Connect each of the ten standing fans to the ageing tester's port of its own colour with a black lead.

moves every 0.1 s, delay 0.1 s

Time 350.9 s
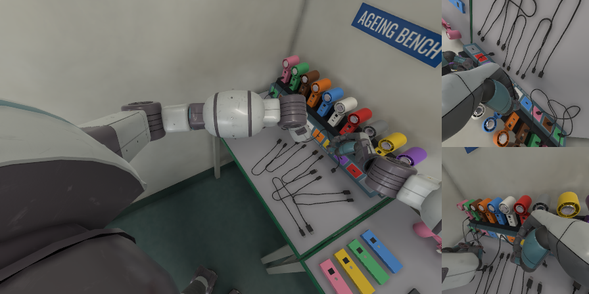C555 R604649359455571554577500564000t524547633i528563635m509556578e656568220 L578648386526539588447429547000t521454653i525432655m509444578e442608352

R496516515500496500500e495509515 L515507513524526511500
R496509511e496505511 L517507514524525511500
R497507506500499500500e497504507 L520509516522524511500
Re498502503 L528510520519520509500
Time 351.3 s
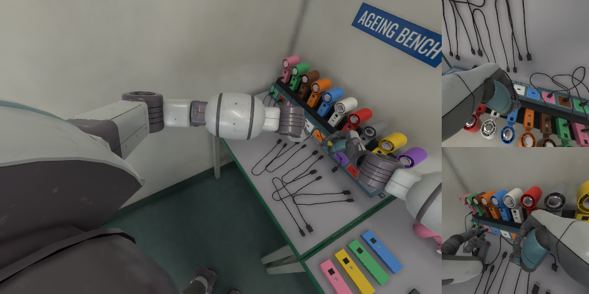C555 R602655364452571551573500568000t524547633i528563635m509556578e654571224 L584650390550518585472411535000t521454653i525432655m509444578e443604355

L534509522514515507500
L535509519
L530505515501503501500
L522503510
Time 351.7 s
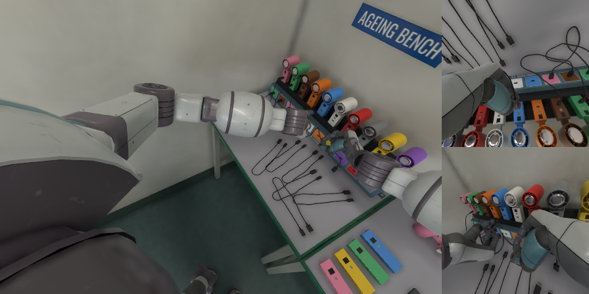C555 R602656365452571551573500568000t524547633i528563635m509556578e654571225 L599653399567507574488403520000t521454653i525432655m509444578e455600358

L513500507
L506500503
hold
hold
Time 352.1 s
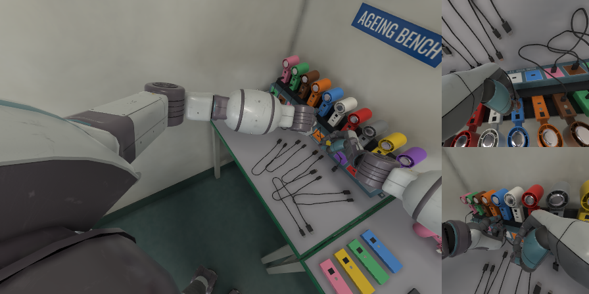C555 R602655365452571552573500568000t524547633i528563635m509556578e654571225 L604654401567508574488403521000t521454653i525432655m509444578e459599358

hold
hold
hold
hold
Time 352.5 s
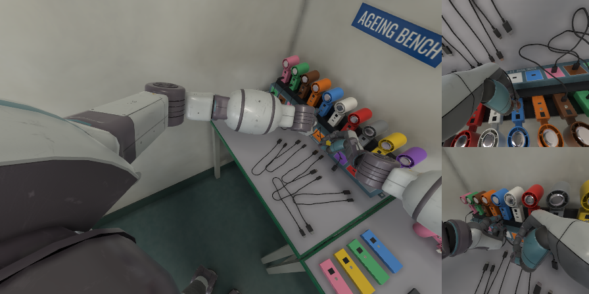C555 R602655365452571552573500568000t524547633i528563635m509556578e654571225 L604654401567508574488403521000t521454653i525432655m509444578e459599358

hold
hold
hold
hold
